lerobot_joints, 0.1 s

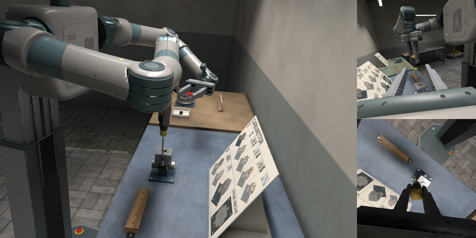R joints 83 11 -84 120 -93 98 68, 427 41 253, 0 0 -100, -64 76 0, 33. L joints 71 73 -100 100 -4 70 62, 450 262 286, -17 -99 -3, -99 17 1, 56. Torso joints 821. Base. Camera 743 -910 660, -25 90 -37, 96 29 6
{"right_j1.pos": 83.3, "right_j2.pos": 11.0, "right_j3.pos": -83.6, "right_j4.pos": 119.6, "right_j5.pos": -93.5, "right_j6.pos": 97.6, "right_j7.pos": 67.9, "right_grip.pos": 26, "left_j1.pos": 70.5, "left_j2.pos": 72.6, "left_j3.pos": -100.4, "left_j4.pos": 99.9, "left_j5.pos": -3.6, "left_j6.pos": 70.4, "left_j7.pos": 61.8, "left_grip.pos": 44, "t1.pos": 821.3, "forward.pos": 0.0, "left.pos": 0.0, "turn_left.pos": 0.0}

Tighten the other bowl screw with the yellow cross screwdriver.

{"right_j1.pos": 84.0, "right_j2.pos": 11.2, "right_j3.pos": -84.3, "right_j4.pos": 119.4, "right_j5.pos": -93.1, "right_j6.pos": 96.8, "right_j7.pos": 31.5, "right_grip.pos": 0, "left_j1.pos": 70.5, "left_j2.pos": 72.6, "left_j3.pos": -100.4, "left_j4.pos": 99.9, "left_j5.pos": -3.6, "left_j6.pos": 70.4, "left_j7.pos": 61.8, "left_grip.pos": 44, "t1.pos": 821.4, "forward.pos": 0.0, "left.pos": 0.0, "turn_left.pos": 0.0}
